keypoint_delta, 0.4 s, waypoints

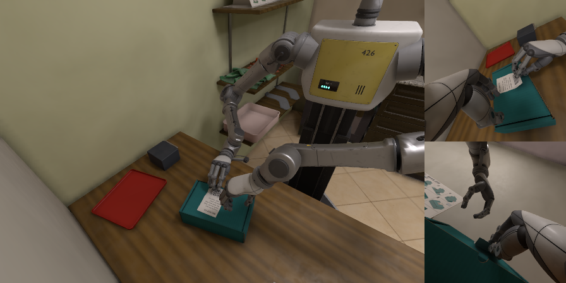R -25 638 495, -32 50 -81, -19 -87 -47, 0, tips 17 43 134, 25 53 135, 5 54 135, -12 49 130. L 47 584 390, 0 100 0, 99 0 -11, 36, tips 14 -24 134, 25 -77 135, 7 -77 135, -11 -78 131. Base. Camera 1599, -4 63 77, 100 7 0

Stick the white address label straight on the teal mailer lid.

R499500500501501500501501500t497532484i495480490m501489494r500498499 L426536520496499501504500499t500500500i500500500m500500500r500500500 B500500500
